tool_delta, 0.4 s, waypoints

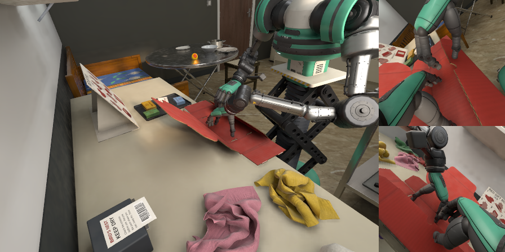R 135 433 797, -26 93 -25, -68 -36 -64, 35, tips 15 23 124, 21 73 125, 4 73 125, -12 73 122, -27 75 109. L 108 483 716, -3 100 1, 56 2 -83, 96, tips 15 11 122, 21 -104 125, 4 -108 125, -13 -107 122, -28 -104 102. Base. Camera 1298, -4 54 84, 100 8 0

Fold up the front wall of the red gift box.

R492508488513502490492t501507499i500500501m500499501r500498500l500500500 L502501511497502501500t500496501i500498500m502500501r500500500l500500500 B500500500
